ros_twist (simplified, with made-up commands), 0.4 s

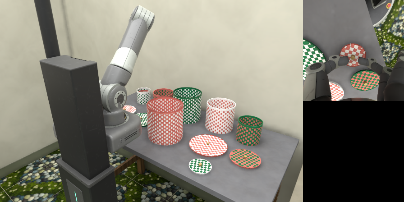R 290 272 27, 0 0 -100, -87 50 0, 24, tips 0 -25 158, 30 125 156, 0 22 160, -30 125 157. Base. Camera -487 -698 718, 69 60 -41, 64 -77 -3

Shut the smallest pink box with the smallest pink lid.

twist: {linear: {x: 0.000, y: 0.000, z: -0.035}, angular: {x: 0.00, y: 0.00, z: 0.00}}
gripper: {position: 0.024}
thumb: {thumb_x: 0.000, thumb_y: 0.000, thumb_z: 0.000}
index: {index_x: 0.000, index_y: 0.000, index_z: 0.000}
middle: {middle_x: 0.000, middle_y: 0.000, middle_z: 0.000}
ring: {ring_x: 0.000, ring_y: 0.000, ring_z: 0.000}
cmd_vel: {linear: {x: 0.000, y: 0.000}, angular: {z: 0.000}}
